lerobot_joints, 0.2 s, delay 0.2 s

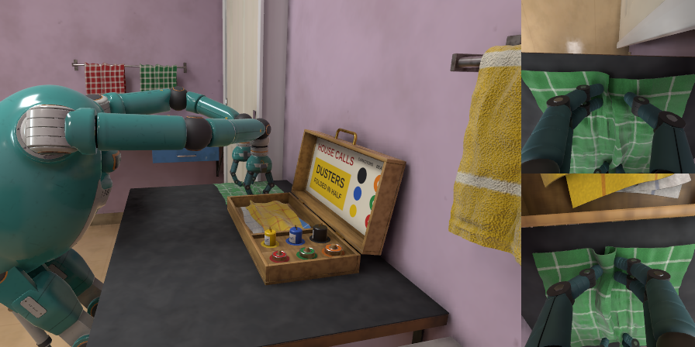R joints 113 17 -75 40 88 -86 -134, 627 27 18, 0 1 -100, -100 -1 0, 14, tips 0 -16 147, 12 16 147, -12 15 146. L joints 115 57 -97 75 -76 73 40, 609 212 17, 0 1 -100, 100 -1 0, 29, tips 0 32 145, 12 -14 146, -12 -15 146. Torso joints 390. Base. Camera 343 -1138 413, 23 94 -25, 97 -24 2
{"right_j1.pos": 112.7, "right_j2.pos": 17.2, "right_j3.pos": -75.1, "right_j4.pos": 39.8, "right_j5.pos": 88.2, "right_j6.pos": -86.4, "right_j7.pos": -134.3, "right_grip.pos": 11, "right_thumb_x.pos": 0.0, "right_thumb_y.pos": -15.8, "right_thumb_z.pos": 146.6, "right_index_x.pos": 11.5, "right_index_y.pos": 15.6, "right_index_z.pos": 146.8, "right_middle_x.pos": -11.5, "right_middle_y.pos": 15.1, "right_middle_z.pos": 146.3, "left_j1.pos": 115.1, "left_j2.pos": 56.7, "left_j3.pos": -97.1, "left_j4.pos": 75.5, "left_j5.pos": -76.4, "left_j6.pos": 73.2, "left_j7.pos": 40.4, "left_grip.pos": 23, "left_thumb_x.pos": 0.0, "left_thumb_y.pos": 31.9, "left_thumb_z.pos": 145.3, "left_index_x.pos": 11.5, "left_index_y.pos": -14.1, "left_index_z.pos": 146.2, "left_middle_x.pos": -11.5, "left_middle_y.pos": -14.8, "left_middle_z.pos": 146.1, "t1.pos": 390.0, "forward.pos": 0.0, "left.pos": 0.0, "turn_left.pos": 0.0}

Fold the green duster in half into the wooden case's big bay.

{"right_j1.pos": 112.6, "right_j2.pos": 16.9, "right_j3.pos": -75.1, "right_j4.pos": 39.2, "right_j5.pos": 88.4, "right_j6.pos": -86.6, "right_j7.pos": -134.6, "right_grip.pos": 7, "right_thumb_x.pos": 0.0, "right_thumb_y.pos": -10.6, "right_thumb_z.pos": 145.8, "right_index_x.pos": 11.5, "right_index_y.pos": 14.8, "right_index_z.pos": 146.6, "right_middle_x.pos": -11.5, "right_middle_y.pos": 15.1, "right_middle_z.pos": 146.4, "left_j1.pos": 115.0, "left_j2.pos": 56.7, "left_j3.pos": -97.2, "left_j4.pos": 75.4, "left_j5.pos": -76.4, "left_j6.pos": 73.0, "left_j7.pos": 40.4, "left_grip.pos": 14, "left_thumb_x.pos": 0.0, "left_thumb_y.pos": 17.9, "left_thumb_z.pos": 146.3, "left_index_x.pos": 11.5, "left_index_y.pos": -14.5, "left_index_z.pos": 146.6, "left_middle_x.pos": -11.5, "left_middle_y.pos": -15.4, "left_middle_z.pos": 146.4, "t1.pos": 389.6, "forward.pos": 0.0, "left.pos": -0.2, "turn_left.pos": 0.0}
